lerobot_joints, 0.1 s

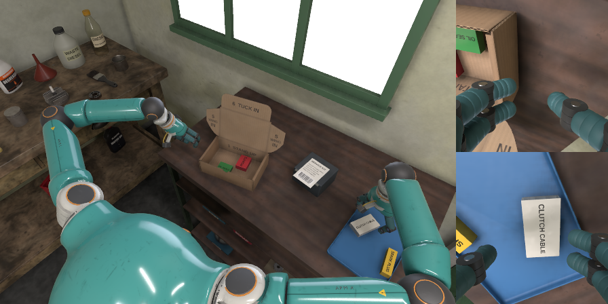R joints 100 97 -76 93 98 -82 -30, 511 -469 909, 7 -5 -100, 64 77 0, 63, tips 0 -40 145, 12 40 146, -12 39 147. L joints 97 85 -62 121 86 -68 -24, 520 207 934, 37 -22 -90, -1 97 -24, 27, tips 0 23 145, 12 -22 147, -12 -22 147. Torso joints 397. Base. Camera -66 -305 1735, 57 34 -75, 47 -88 -4
{"right_j1.pos": 99.7, "right_j2.pos": 96.7, "right_j3.pos": -76.1, "right_j4.pos": 92.6, "right_j5.pos": 98.2, "right_j6.pos": -82.2, "right_j7.pos": -30.5, "right_grip.pos": 50, "right_thumb_x.pos": 0.0, "right_thumb_y.pos": -40.5, "right_thumb_z.pos": 145.4, "right_index_x.pos": 11.5, "right_index_y.pos": 39.6, "right_index_z.pos": 146.3, "right_middle_x.pos": -11.5, "right_middle_y.pos": 39.4, "right_middle_z.pos": 146.6, "left_j1.pos": 97.4, "left_j2.pos": 84.9, "left_j3.pos": -62.5, "left_j4.pos": 121.1, "left_j5.pos": 86.0, "left_j6.pos": -68.1, "left_j7.pos": -24.1, "left_grip.pos": 22, "left_thumb_x.pos": 0.0, "left_thumb_y.pos": 22.7, "left_thumb_z.pos": 145.3, "left_index_x.pos": 11.5, "left_index_y.pos": -21.9, "left_index_z.pos": 146.8, "left_middle_x.pos": -11.5, "left_middle_y.pos": -21.9, "left_middle_z.pos": 146.8, "t1.pos": 396.8, "forward.pos": 0.0, "left.pos": 0.0, "turn_left.pos": 0.0}

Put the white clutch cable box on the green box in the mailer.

{"right_j1.pos": 96.6, "right_j2.pos": 93.9, "right_j3.pos": -77.1, "right_j4.pos": 90.5, "right_j5.pos": 96.7, "right_j6.pos": -78.1, "right_j7.pos": -30.5, "right_grip.pos": 50, "right_thumb_x.pos": 0.0, "right_thumb_y.pos": -40.7, "right_thumb_z.pos": 145.4, "right_index_x.pos": 11.5, "right_index_y.pos": 39.2, "right_index_z.pos": 146.3, "right_middle_x.pos": -11.5, "right_middle_y.pos": 39.5, "right_middle_z.pos": 146.6, "left_j1.pos": 97.4, "left_j2.pos": 85.0, "left_j3.pos": -62.4, "left_j4.pos": 121.3, "left_j5.pos": 86.1, "left_j6.pos": -68.0, "left_j7.pos": -24.0, "left_grip.pos": 22, "left_thumb_x.pos": 0.0, "left_thumb_y.pos": 23.0, "left_thumb_z.pos": 145.3, "left_index_x.pos": 11.5, "left_index_y.pos": -22.3, "left_index_z.pos": 146.7, "left_middle_x.pos": -11.5, "left_middle_y.pos": -22.2, "left_middle_z.pos": 146.8, "t1.pos": 396.7, "forward.pos": -0.1, "left.pos": 0.0, "turn_left.pos": 0.0}
